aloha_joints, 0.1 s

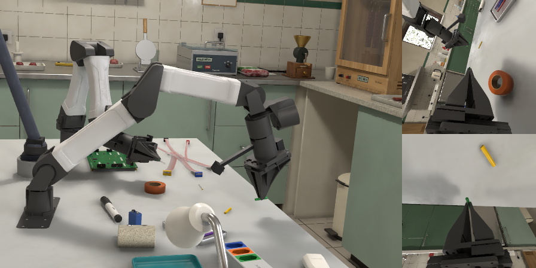R joints 0 51 47 62 84 -25, 584 -295 850, 34 12 -93, -44 90 -5, 5. L joints 63 28 136 -63 118 108, 333 -137 891, 82 -56 -16, -25 -10 -96, 2. Camera 262 -1534 1277, 13 97 -22, 99 -12 6
[1.097, 0.488, 2.366, -1.105, 2.063, 1.884, 0.02, 0.008, 0.894, 0.820, 1.077, 1.458, -0.435, 0.07]

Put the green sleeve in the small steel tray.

[1.097, 0.488, 2.366, -1.105, 2.063, 1.884, 0.00, 0.017, 0.758, 0.997, 1.048, 1.426, -0.598, 0.05]
